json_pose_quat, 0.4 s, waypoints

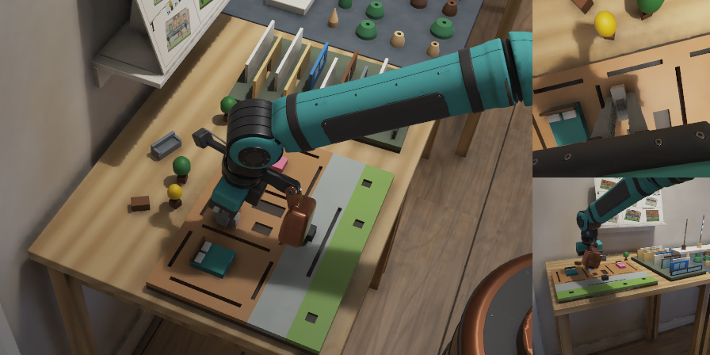R 793 0 799, 19 -8 -98, -32 -95 1, 17. Camera 702 810 1830, 2 -66 -75, -99 -9 5
{"arm": {"position": [0.793, 0.000, 0.799], "rotation": [0.024, 0.982, -0.159, 0.103], "gripper": 0.017}}

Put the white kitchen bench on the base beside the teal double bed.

{"arm": {"position": [0.793, 0.000, 0.797], "gripper": 0.030}}
